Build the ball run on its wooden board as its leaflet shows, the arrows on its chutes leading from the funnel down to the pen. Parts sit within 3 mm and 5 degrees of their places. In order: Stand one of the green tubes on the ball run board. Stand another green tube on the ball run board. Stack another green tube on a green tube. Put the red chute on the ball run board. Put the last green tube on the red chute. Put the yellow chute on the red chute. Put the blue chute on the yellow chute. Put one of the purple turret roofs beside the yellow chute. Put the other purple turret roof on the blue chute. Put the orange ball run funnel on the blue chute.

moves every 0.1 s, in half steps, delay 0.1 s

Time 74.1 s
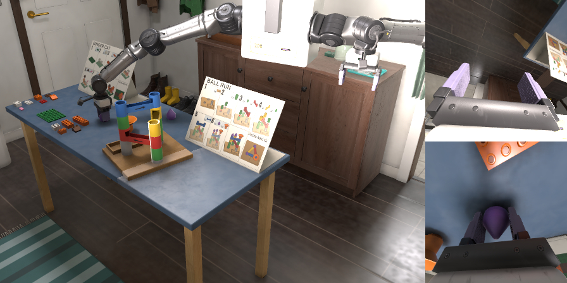C530 R362727703499600500443500582045e428636719 L618628561500600500412500548094e692596592

R500500500500500500490
hold
hold
R502484496
R505466491
R516444476
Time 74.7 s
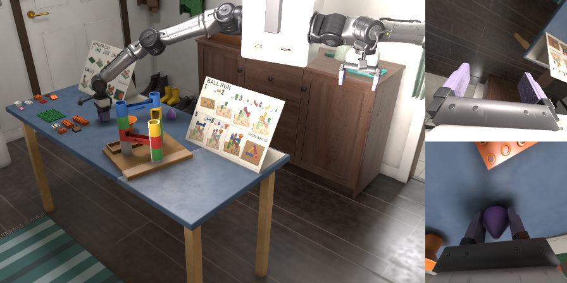C530 R362725703499600500443500582044e428632721 L618628561500600500412500548094e692596592

R534428456
R549418436500500497500
R557414424
R562412418
R562412418
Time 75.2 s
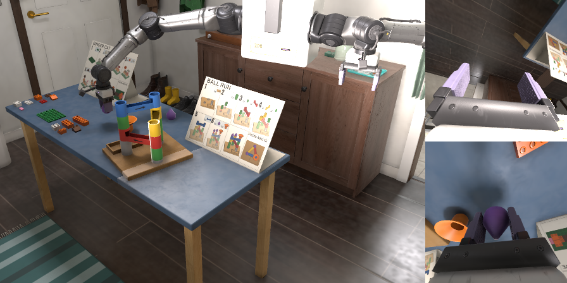C530 R373706689500600500443499582044e427616734 L618628561500600500412500548094e692596592

R563414416
R563414414
R566418411e494482489
R567422408e491482476
R568426407
